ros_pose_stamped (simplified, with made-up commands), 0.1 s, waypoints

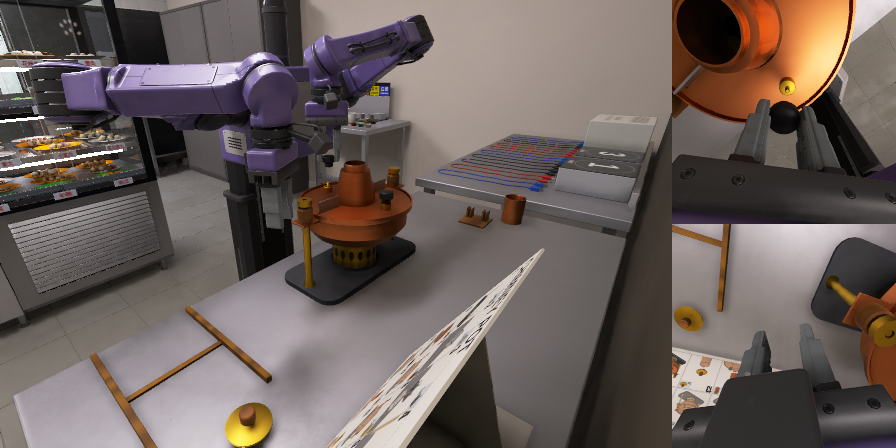R 430 -342 221, 0 0 -100, -45 89 0, 32. L 310 -86 261, 0 1 -100, -79 -62 -1, 29. Base. Camera 873 -686 455, -61 67 -41, 75 66 -2
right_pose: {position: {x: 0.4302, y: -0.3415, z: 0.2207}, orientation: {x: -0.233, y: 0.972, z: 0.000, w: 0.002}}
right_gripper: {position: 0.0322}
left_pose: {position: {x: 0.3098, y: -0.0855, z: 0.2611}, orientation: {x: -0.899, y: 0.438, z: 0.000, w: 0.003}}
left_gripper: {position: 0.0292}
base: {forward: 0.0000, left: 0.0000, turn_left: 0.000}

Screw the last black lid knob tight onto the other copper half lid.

right_pose: {position: {x: 0.4306, y: -0.3399, z: 0.2211}, orientation: {x: -0.233, y: 0.972, z: 0.000, w: 0.002}}
left_pose: {position: {x: 0.3098, y: -0.0913, z: 0.2629}, orientation: {x: -0.904, y: 0.428, z: -0.003, w: 0.001}}
left_gripper: {position: 0.0000}
base: {forward: -0.0001, left: 0.0000, turn_left: 0.001}
